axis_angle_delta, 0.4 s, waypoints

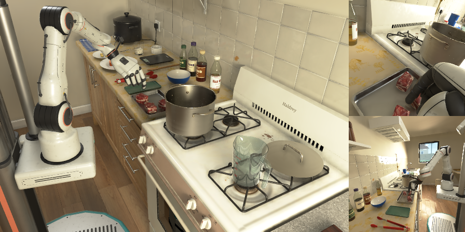R 441 426 99, 24 19 -95, 63 -78 0, 45, tips 21 20 177, 21 112 178, 9 62 105, -14 57 94, -30 55 84. Base. Camera 257 -1072 793, 22 83 -51, 97 -25 0

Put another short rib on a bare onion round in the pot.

position: 2.1 -2.1 -4.6; rotation: -0.10 0.09 -0.99 1.4; gripper: 4.6; thumb: 0.0 -0.1 0.0; index: 0.0 0.1 0.0; middle: 0.0 0.0 0.0; ring: 0.0 0.0 0.0; little: 0.0 0.0 0.0
base: 0.0 0.0 0.0
